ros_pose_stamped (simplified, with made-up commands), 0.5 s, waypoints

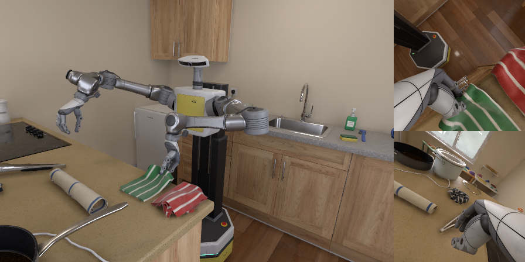R 749 -197 1075, 1 5 -100, 100 -9 0, 21, tips 15 32 134, 25 70 135, 6 69 136, -12 70 131. L 582 230 936, 78 0 -63, 63 0 78, 1, tips 17 -41 134, 24 -58 136, 7 -59 135, -11 -52 131. Base. Camera 1231 890 1400, -77 -58 -28, -61 79 4
right_pose: {position: {x: 0.7487, y: -0.1972, z: 1.0749}, orientation: {x: -0.737, y: -0.675, z: -0.020, w: 0.015}}
right_gripper: {position: 0.0215}
right_thumb: {thumb_x: 0.0155, thumb_y: 0.0319, thumb_z: 0.1342}
right_index: {index_x: 0.0247, index_y: 0.0696, index_z: 0.1354}
right_middle: {middle_x: 0.0064, middle_y: 0.0695, middle_z: 0.1356}
right_ring: {ring_x: -0.0115, ring_y: 0.0700, ring_z: 0.1314}
left_pose: {position: {x: 0.5819, y: 0.2302, z: 0.9360}, orientation: {x: 0.637, y: 0.638, z: 0.306, w: 0.306}}
left_gripper: {position: 0.0007}
left_thumb: {thumb_x: 0.0170, thumb_y: -0.0413, thumb_z: 0.1339}
left_index: {index_x: 0.0244, index_y: -0.0576, index_z: 0.1357}
left_middle: {middle_x: 0.0066, middle_y: -0.0588, middle_z: 0.1350}
left_ring: {ring_x: -0.0112, ring_y: -0.0522, ring_z: 0.1313}
base: {forward: 0.0000, left: 0.0000, turn_left: 0.000}

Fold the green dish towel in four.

right_pose: {position: {x: 0.7485, y: -0.1971, z: 1.0751}, orientation: {x: -0.737, y: -0.675, z: -0.020, w: 0.014}}
right_thumb: {thumb_x: 0.0157, thumb_y: 0.0311, thumb_z: 0.1348}
right_index: {index_x: 0.0244, index_y: 0.0703, index_z: 0.1352}
right_middle: {middle_x: 0.0064, middle_y: 0.0694, middle_z: 0.1357}
right_ring: {ring_x: -0.0115, ring_y: 0.0697, ring_z: 0.1309}
left_pose: {position: {x: 0.5698, y: 0.2307, z: 0.9281}, orientation: {x: 0.633, y: 0.633, z: 0.315, w: 0.314}}
left_gripper: {position: 0.0000}
left_thumb: {thumb_x: 0.0181, thumb_y: -0.0545, thumb_z: 0.1291}
left_index: {index_x: 0.0229, index_y: -0.0490, index_z: 0.1325}
left_middle: {middle_x: 0.0063, middle_y: -0.0543, middle_z: 0.1330}
left_ring: {ring_x: -0.0112, ring_y: -0.0528, ring_z: 0.1312}
base: {forward: -0.0001, left: -0.0001, turn_left: 0.000}
